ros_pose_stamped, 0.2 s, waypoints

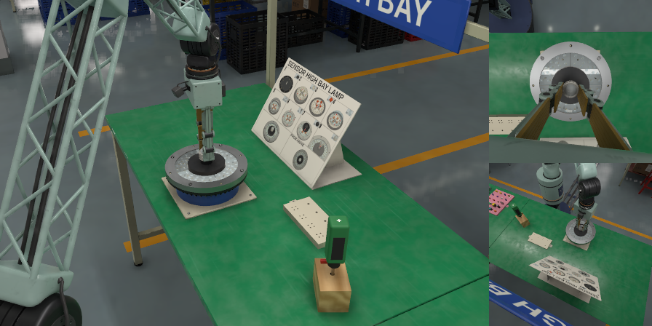R 603 -538 146, 0 0 -100, 99 -14 0, 40. Camera -592 -102 913, 76 -36 -54, -43 -90 -1
pose: {position: {x: 0.6029, y: -0.5375, z: 0.1458}, orientation: {x: 0.756, y: 0.655, z: 0.001, w: 0.000}}
gripper: {position: 0.0398}

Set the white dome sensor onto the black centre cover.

pose: {position: {x: 0.6042, y: -0.5373, z: 0.1440}, orientation: {x: 0.794, y: 0.608, z: 0.001, w: 0.000}}
gripper: {position: 0.0302}
